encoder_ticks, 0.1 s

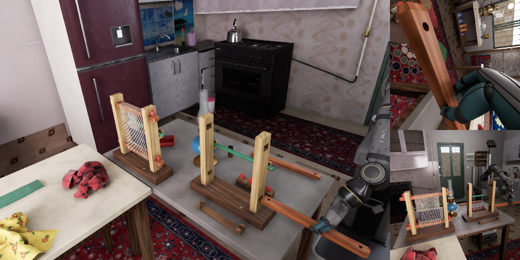R joints 7 50 11 82 -82 31 55, 641 -81 894, 0 -52 -85, 100 -1 0, 21, tips 13 21 104, 18 54 105, 4 54 105. Torso joints 570. Base. Camera 1281 45 1532, -64 -61 -47, -68 73 -4
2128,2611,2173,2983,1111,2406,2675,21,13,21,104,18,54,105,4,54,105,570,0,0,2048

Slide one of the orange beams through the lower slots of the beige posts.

2137,2612,2173,2981,1113,2396,2668,6,15,41,98,17,40,100,4,48,102,570,0,0,2048
